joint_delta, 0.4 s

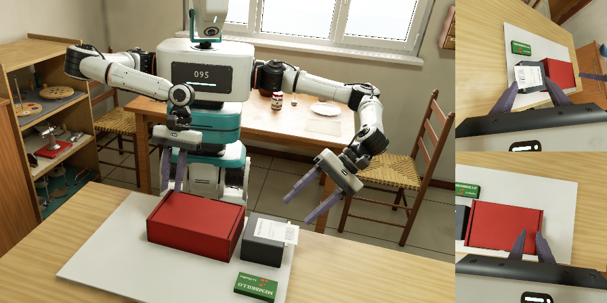R joints 106 16 -102 104 -96 81 100, 474 -30 149, 33 -6 -94, -20 -98 -1, 27. L joints 76 74 -77 87 -55 65 2, 519 323 150, 28 -65 -71, -12 -76 64, 72. Torso joints 399. Base. Camera 1290 176 733, -87 -6 -49, -9 99 5

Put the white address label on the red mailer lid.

R507513502529502508512500 L478452508361568566417500 B500500500
